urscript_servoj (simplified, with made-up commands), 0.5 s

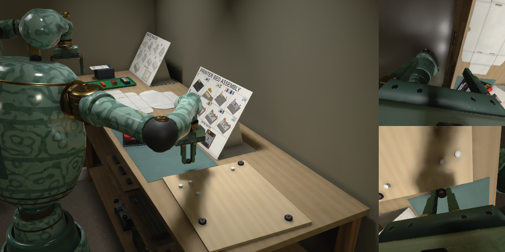R joints 107 104 -102 126 -127 103 -63, 320 -465 71, 1 0 -100, -81 59 -1, 22. L joints 142 55 -118 108 149 -109 135, 462 286 239, 0 0 -100, 78 -62 0, 110. Torso joints 259. Base. Camera -659 -1074 720, 78 48 -41, 53 -85 1
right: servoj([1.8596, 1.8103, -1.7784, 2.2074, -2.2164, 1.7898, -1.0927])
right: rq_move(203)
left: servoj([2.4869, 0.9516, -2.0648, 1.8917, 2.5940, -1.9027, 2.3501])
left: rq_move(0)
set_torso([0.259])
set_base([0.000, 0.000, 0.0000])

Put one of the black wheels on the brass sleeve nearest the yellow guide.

right: servoj([1.8445, 1.4642, -1.7076, 2.1947, -2.1760, 1.8358, -0.7890])
right: rq_move(255)
set_base([0.000, 0.000, -0.0003])
